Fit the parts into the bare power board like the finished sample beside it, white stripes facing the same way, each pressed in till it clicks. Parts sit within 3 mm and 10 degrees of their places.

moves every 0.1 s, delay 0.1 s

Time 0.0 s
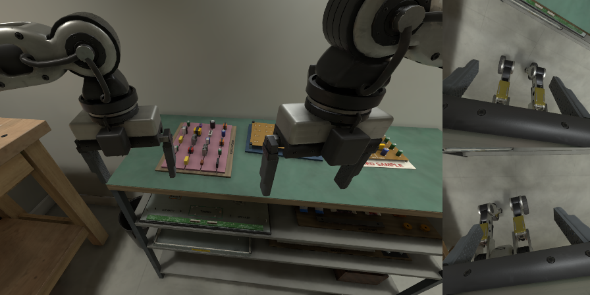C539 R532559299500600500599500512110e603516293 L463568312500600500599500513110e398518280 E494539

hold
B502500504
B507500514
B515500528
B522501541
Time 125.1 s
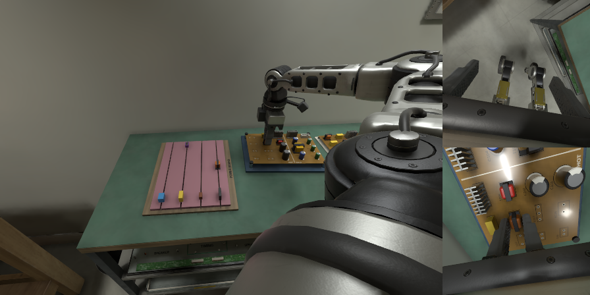C540 R540603384500600500501500400021e584532329 L416567263500600500563500578110e392517195 E450540

R490489487500489500500e503500498
R482495476500478500500e504499498
R475499466500467500500e503500497
R468500459500462500500
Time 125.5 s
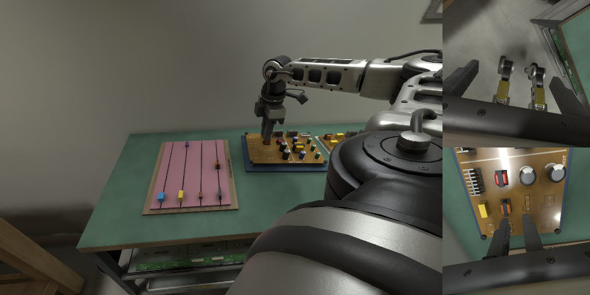C540 R535597379500600500520500402021e586532328 L416567263500600500563500578110e392517195 E450540

R464501454499461500500
R463503452499460500500
R463504452500460500500
R463505452500461500500
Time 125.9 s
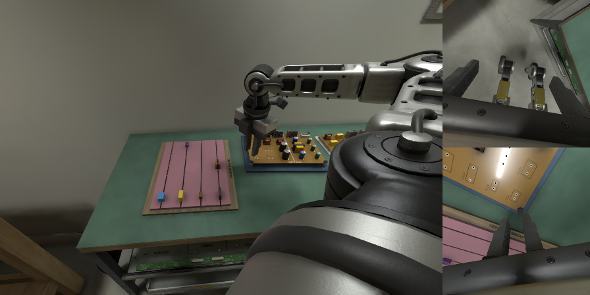C540 R521597359500600500572500430021e585532329 L416567263500600500563500578110e392517195 E450540

R464505453499461500500
R468505458499463500500
R473505465499467500500
R481505475499476500500
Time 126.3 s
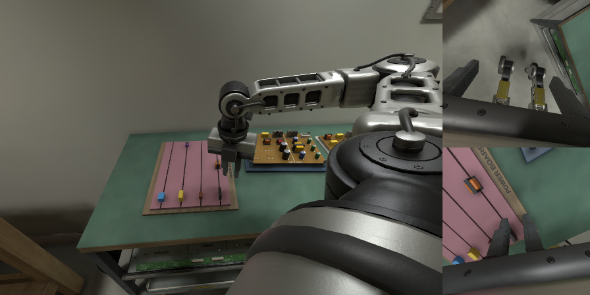C540 R506599339500600500598500482021e577535335 L416567263500600500563500578110e392517195 E450540

R488504485500485500500e487502509
R495502493500493501500e494497504
Re499498501
R500500500
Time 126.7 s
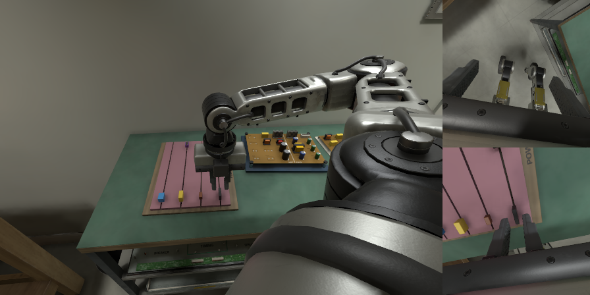C540 R500601331500600500600500508021e571536339 L416567263500600500563500578110e392517195 E450540

hold
R500502500
R500511500
R500520500
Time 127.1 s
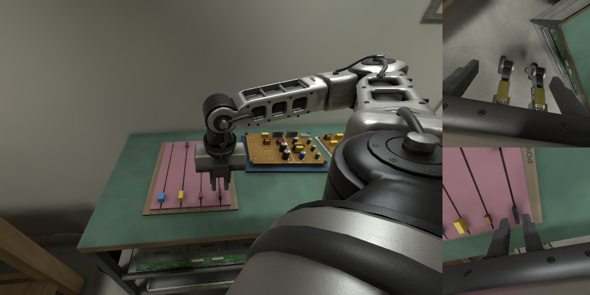C540 R500602331500600500600500508021e571536339 L416567263500600500563500578110e392517195 E450540

R500518500
R500511500
R500505500
hold
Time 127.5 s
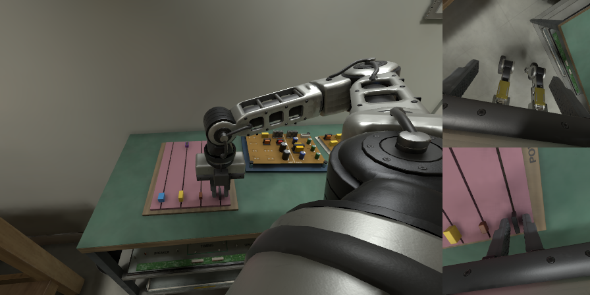C540 R500609331500600500600500508021e570537340 L416567263500600500563500578110e392517195 E450540

R500500500
R500500500500500500479
hold
hold
hold
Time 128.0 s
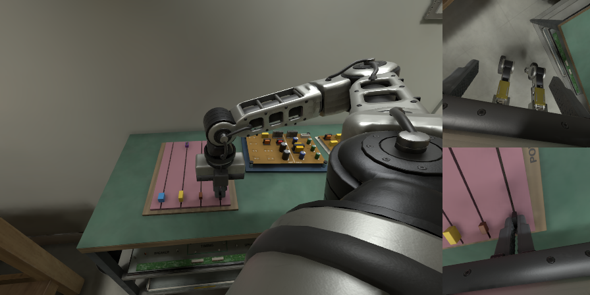C540 R500609331500600500600500508006e570537340 L416567263500600500563500578110e392517195 E450540

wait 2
R500489500
R501478501500501500500
R504474504500505500500
R509476509500511500500
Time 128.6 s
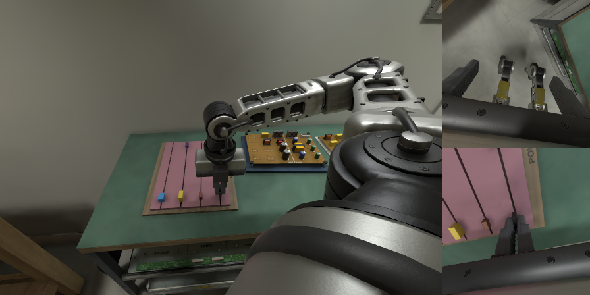C540 R500604331500600500600500507006e571536339 L416567263500600500563500578110e392517195 E450540

R517481519500521499500
R525487527500531499500
R531494533500536500500
R534499537500538500500
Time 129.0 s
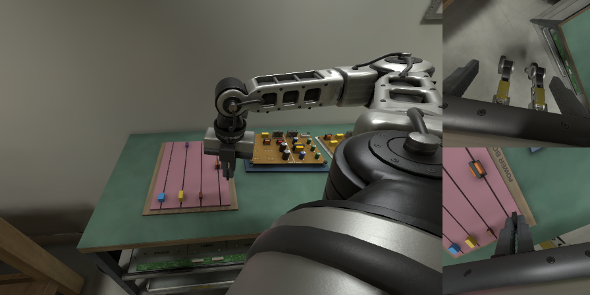C540 R507596339500600500597500477006e578534334 L416567263500600500563500578110e392517195 E450540

R536500538500538500500
R536500538500537500500
R535500538500537500500
R534500537501538499500
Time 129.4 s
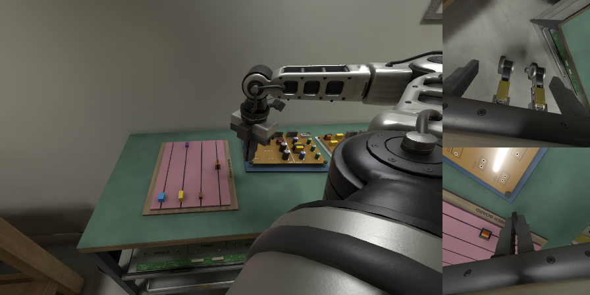C540 R522595355500600499569500427006e588532326 L416567263500600500563500578110e392517195 E450540

R532500534501537499500
R528501529501535500500e504503497
R521509522500528500500
R514516516500519500500
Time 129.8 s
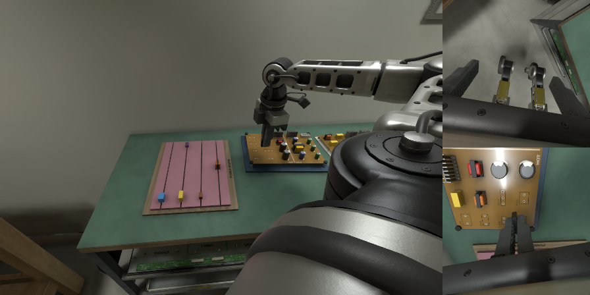C540 R536596370500600500519500402006e590531324 L416567263500600500563500578110e392517195 E450540

R507518509500509499500
R503516503
R501509501501500500500
R500503500
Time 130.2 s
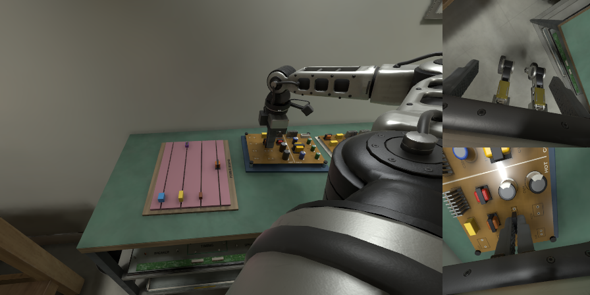C540 R540603375500600499501499400006e589532325 L416567263500600500563500578110e392517195 E450540

hold
hold
R500502500
R500503500
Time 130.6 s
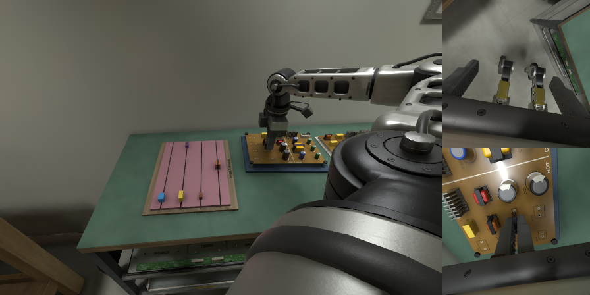C540 R540603375500600500501500400006e589532325 L416567263500600500563500578110e392517195 E450540

R500504500
R500504500
R500503500
hold
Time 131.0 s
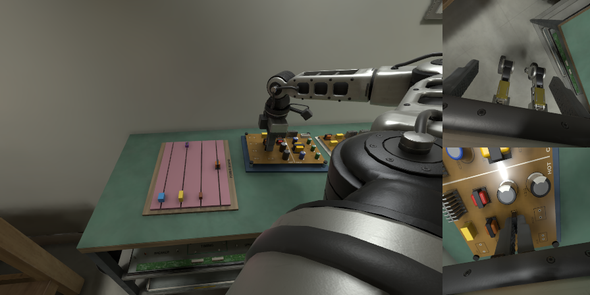C540 R540605375500600500501500400006e589532325 L416567263500600500563500578110e392517195 E450540

hold
R500509500
R500517500
R500518500
hold
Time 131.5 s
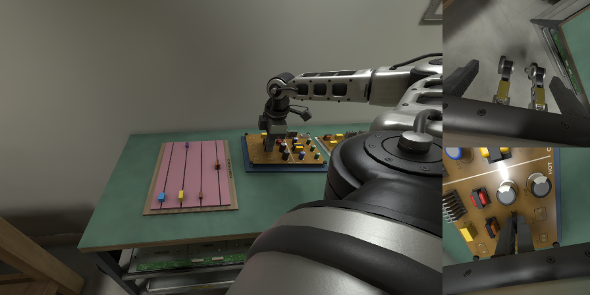C540 R540606376500600501501501400006e589532326 L416567263500600501563500578110e392517196 E450540

R500509499
R501500499
R500498499
hold
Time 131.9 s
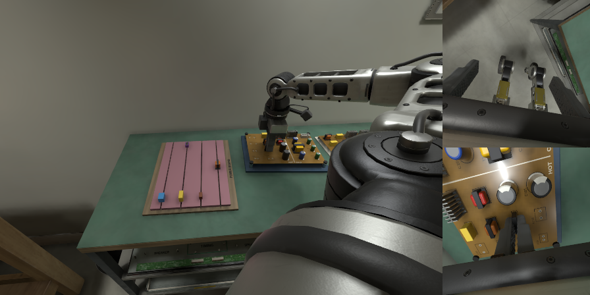C540 R540605375500600500501500400006e589532325 L416567263500600500563500578110e392517195 E450540

R500497500
hold
R500497500500500500510
R500497500500500500507
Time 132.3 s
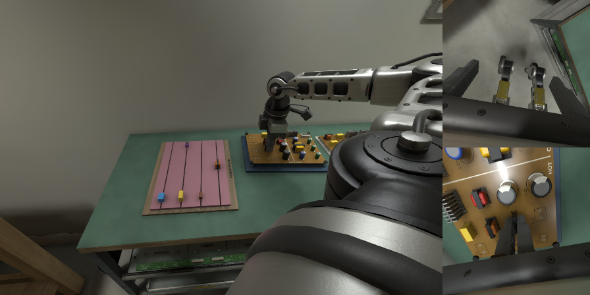C540 R540605375500600500501500400006e589532325 L416567263500600500563500578110e392517195 E450540

R500498499
hold
R500499500
R500489500
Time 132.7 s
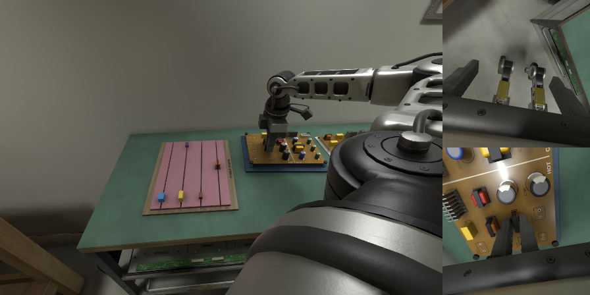C540 R540605375500600500501500400013e589531325 L416567263500600500563500578110e392517195 E450540

R499480499500499500516
R494482496500496500500
R487489493500492500500
R474495486500484500500
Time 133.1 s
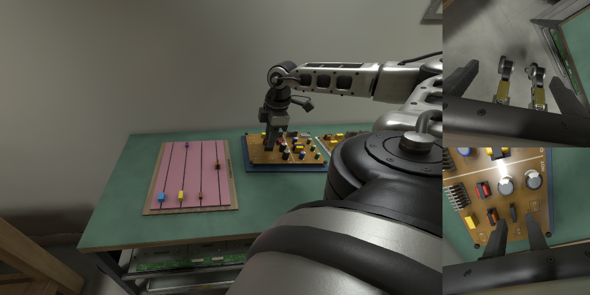C540 R538598374500600500505500400029e590531324 L416567263500600500563500578110e392517195 E450540

R464499479500476500500
R455500474500472500500
R451501472500471500500
R449502470499471500500
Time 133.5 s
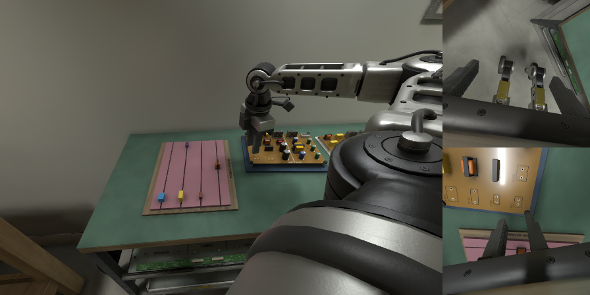C540 R521597364500600501541501409029e585532328 L416567263500600500563500578110e392517195 E450540

R449503470499472500500
R449503470500472500500
R448503470500471500500e460506523 Le500500500
R448503470500471500500
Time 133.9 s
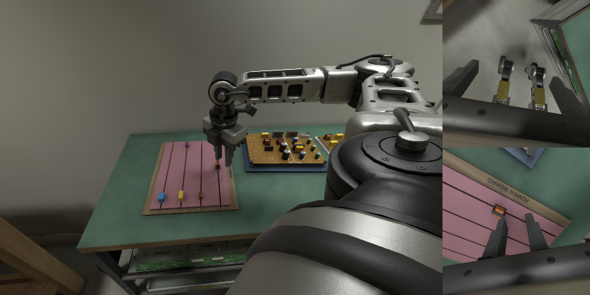C540 R499598350500600500576500435029e572536338 L416567263500600500563500578110e392517195 E450540

R448503471500471501500
R449504470499472500500
R450503471500472500500
R455503474500473501500
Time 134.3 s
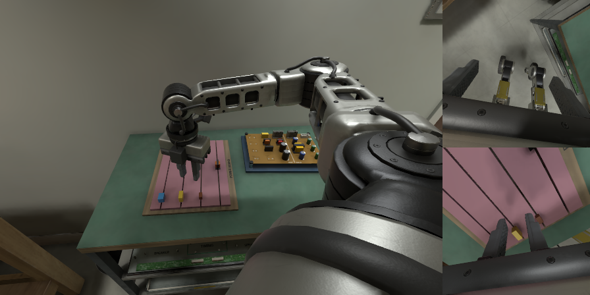C540 R476600337501600500596499473029e550539346 L416567263500600500563500578110e392517195 E450540

R462503478500476501500
R473503484500482500500e470500501
R484503490500489500500
R493501496
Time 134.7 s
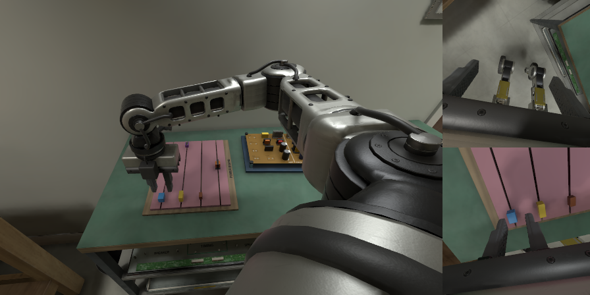C540 R462601329501600500600499506029e532541348 L416567263500600500563500578110e392517195 E450540

R498500499
hold
hold
R500512501500499500500
R500522501
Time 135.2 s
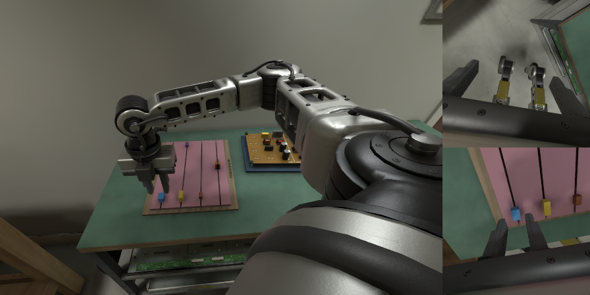C540 R461601328500600500600500507029e530540348 L416567263500600500563500578110e392517195 E450540

R500521500
R500512500
R500505500
hold
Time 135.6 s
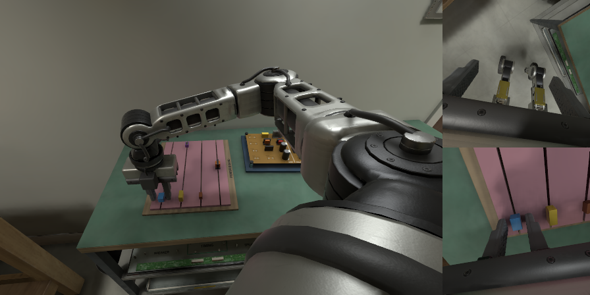C540 R461609328500600500600500508029e529544347 L416567263500600500563500578110e392517195 E450540

hold
R500500500500500500471
hold
hold
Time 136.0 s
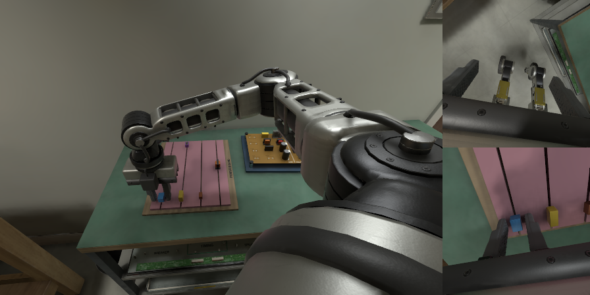C540 R461609328500600500600500508014e529544347 L416567263500600500563500578110e392517195 E450540

hold
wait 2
R500489500
R501478500500501500500
R507474503500505500500
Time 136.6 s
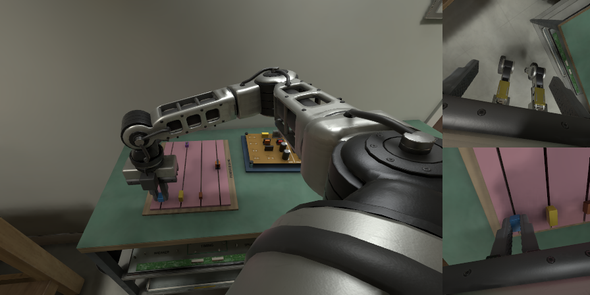C540 R461608328500600500600500508014e529543347 L416567263500600500563500578110e392517195 E450540

R516476507500510500500
R529481513499518500500
R541487519499526500500
R551494523500531500500
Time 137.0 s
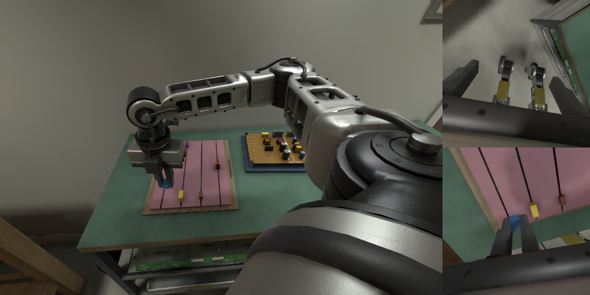C540 R468597331500600500600500492014e538539348 L416567263500600500563500578110e392517195 E450540

R556498526500532500500
R558500527500532499500
R558500527500532499500
R558500527500532499500
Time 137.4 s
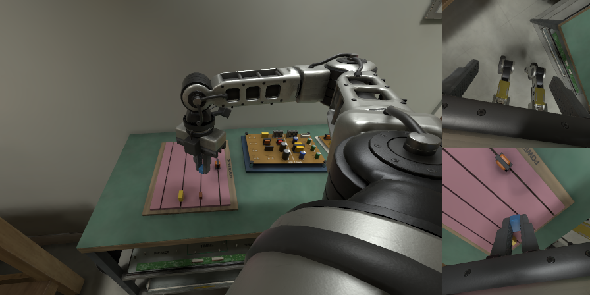C540 R491596343500600500585500447014e564536342 L416567263500600500563500578110e392517195 E450540

R558500526500532500500
R558500527500532500500
R557500527500531499500
R552500524500531499500e526496474
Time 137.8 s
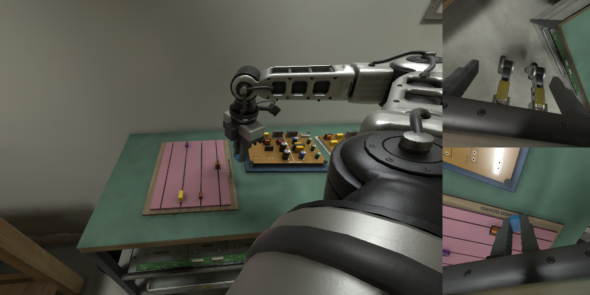C540 R517596355499600500549500413014e584532329 L416567263500600500563500578110e392517195 E450540

R546502521500530500500e519499479
R535509516500523500500
R524516511501516499500
R513518506501508499500
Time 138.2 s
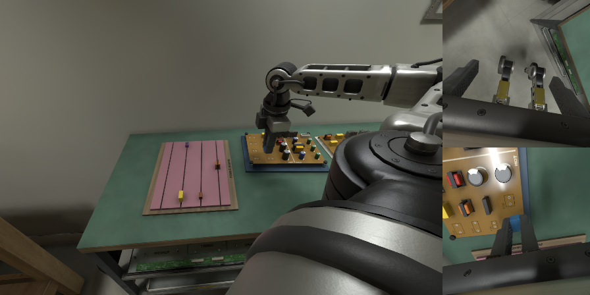C540 R537597364499600499509499400014e593531320 L416567263500600500563500578110e392517195 E450540

R505515503
R501510500500500500500
hold
hold
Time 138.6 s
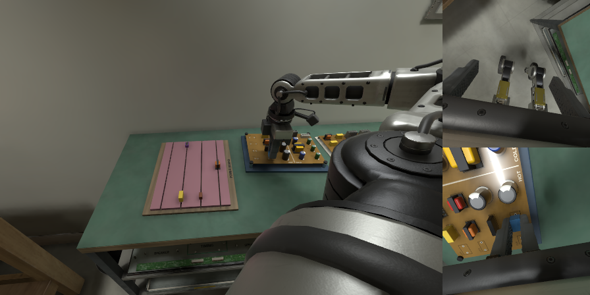C540 R540604366500600500501500400014e593531320 L416567263500600500563500578110e392517195 E450540

hold
R500501500
R500502501
R500504501
R500505500
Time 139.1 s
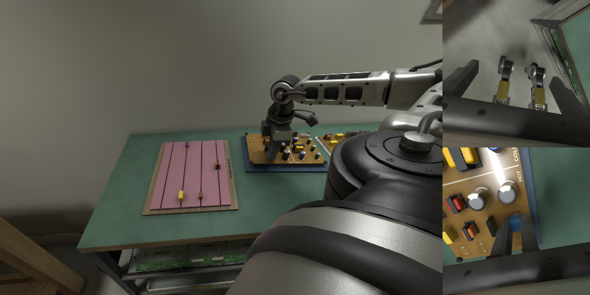C540 R540605366500600500501500400014e593531320 L416567263500600500563500578110e392517195 E450540

hold
hold
hold
R500509500
R500517500
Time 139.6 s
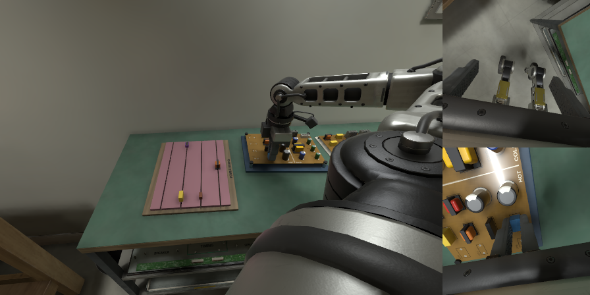C540 R540606366500600500501500400014e593531320 L416567263500600500563500578110e392517195 E450540

R500518500
hold
R500509500
R500499500
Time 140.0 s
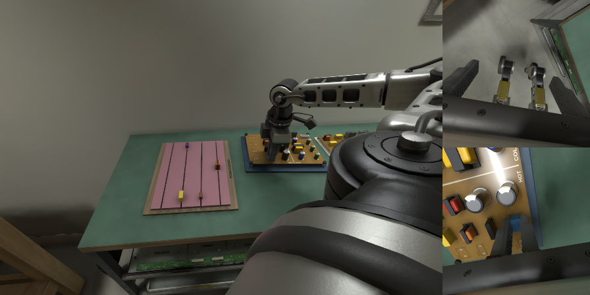C540 R540606367500600501501501400014e593531322 L416568263500600500563500578110e392517196 E450540

R500497500
hold
hold
hold
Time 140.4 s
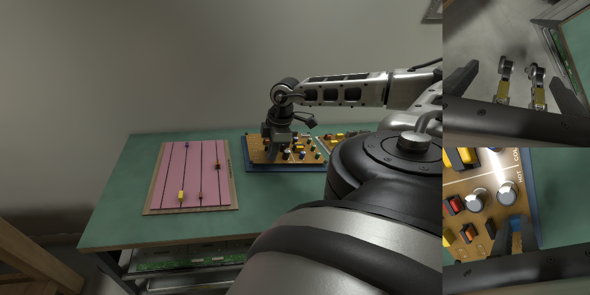C540 R540606365500600500501500400014e593530320 L416567263500600500563500578110e392517195 E450540

R500497500500500500510
R500497500500500500506
R500497499
R500490499
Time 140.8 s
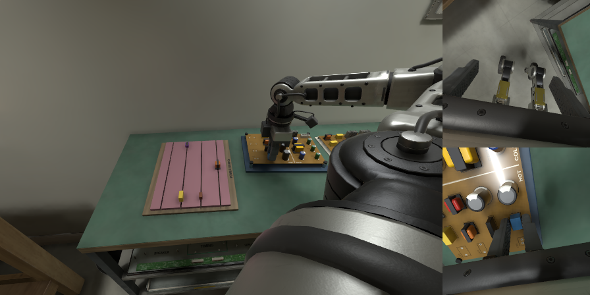C540 R540605366500600500501500400020e593530320 L416567263500600500563500578110e392517195 E450540

R499481500500499500510
R496481499500495500500e501504499
R490487499500489500500
R481494498500478500500
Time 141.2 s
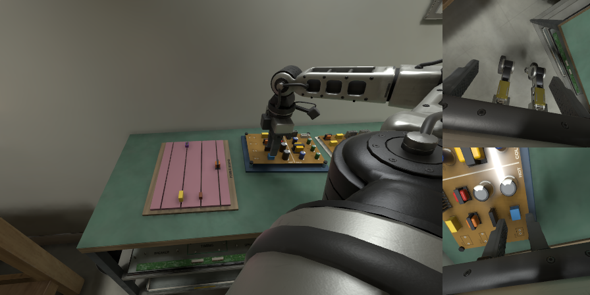C540 R539598365500600500507500400030e594530319 L416567263500600500563500578110e392517195 E450540

R473499496500467500500
R467501495500462499500
R463500495500461500500
R461502494500460500500
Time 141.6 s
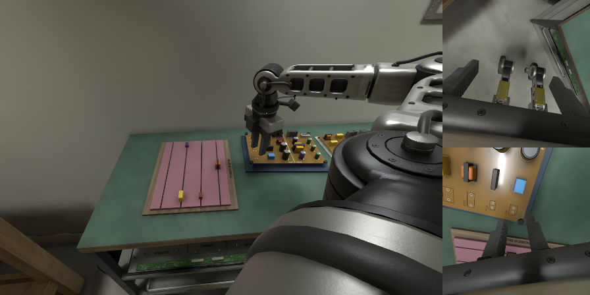C540 R526597364500600500554500416030e589532325 L416567263500600500563500578110e392517195 E450540

R461504494500460500500
R461505494500461500500
R462505495500461500500
R466505495500463500500
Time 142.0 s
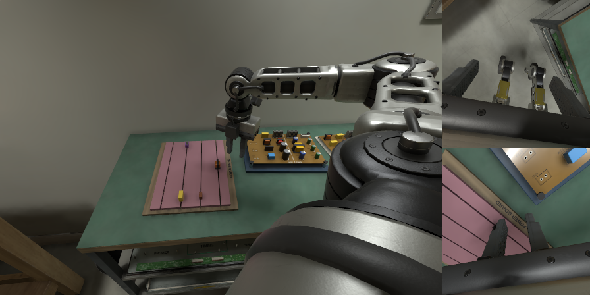C540 R509599361500600500592500461030e578534335 L416567263500600500563500578110e392517195 E450540

R472505496500467500500
R480505497500475500500
R488504498500485500500e490499506
R494502499500493501500
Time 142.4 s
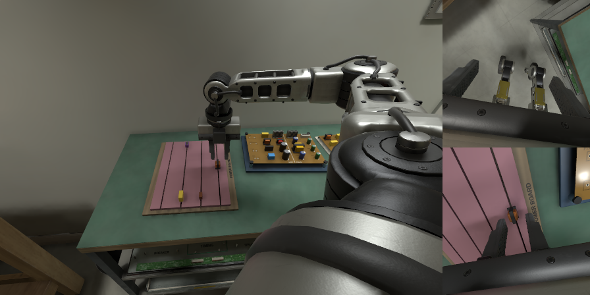C540 R498601359501600500600499504030e568537340 L416567263500600500563500578110e392517195 E450540

hold
hold
hold
R500511500
R501520500
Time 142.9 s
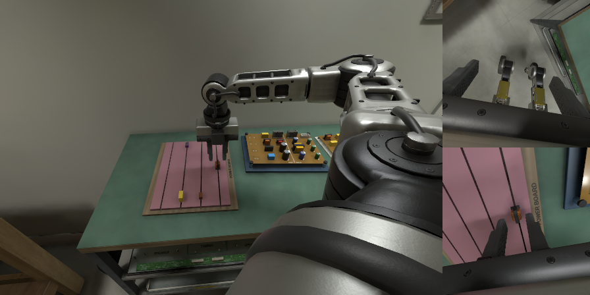C540 R497602359500600500600500508030e567536341 L416567263500600500563500578110e392517195 E450540

R501519500
R500512500
hold
hold
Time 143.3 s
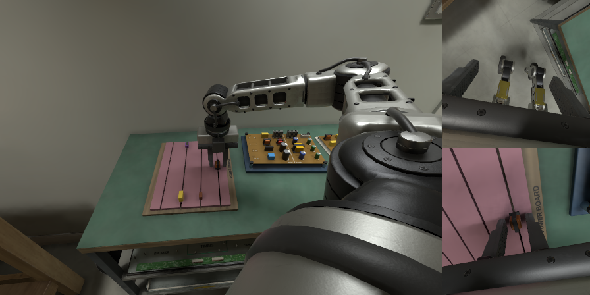C540 R498609359500600500600500508030e566538341 L416567263500600500563500578110e392517195 E450540

R500500500500500500470
hold
hold
hold
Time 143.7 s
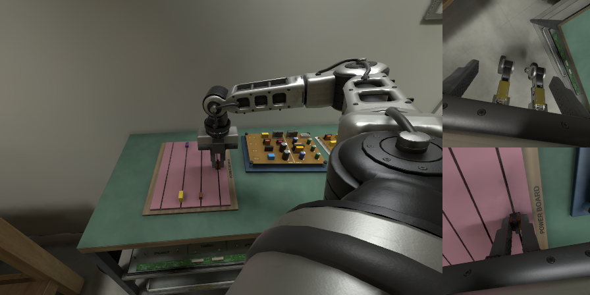C540 R498609359500600500600500508015e566538341 L416567263500600500563500578110e392517195 E450540

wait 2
R500489500
R500478501500501500500
R503474504500505500500
R507476508500511500500
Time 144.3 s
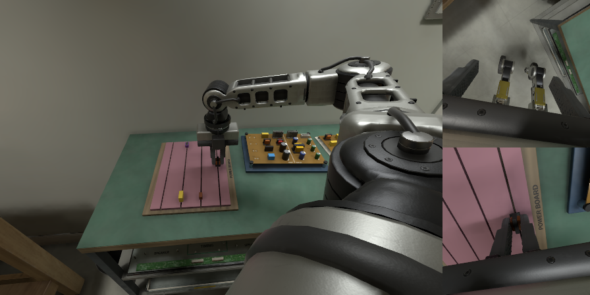C540 R498604359500600500600500507015e567537341 L416567263500600500563500578110e392517195 E450540

R513481515500521500500
R519487521500531500500
R524493526499536500500
R526498529500538500500
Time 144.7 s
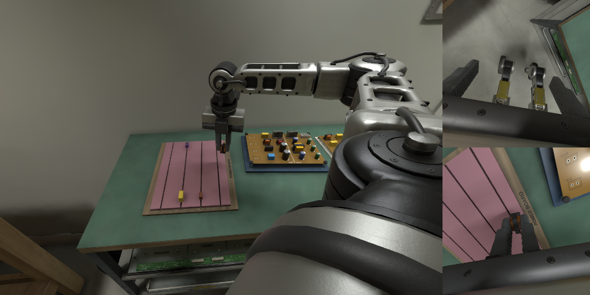C540 R503596365500600500597500477015e570535339 L416567263500600500563500578110e392517195 E450540

R527501530500538499500
R527500530500537499500
R527500530501537500500
R526500530501538500500
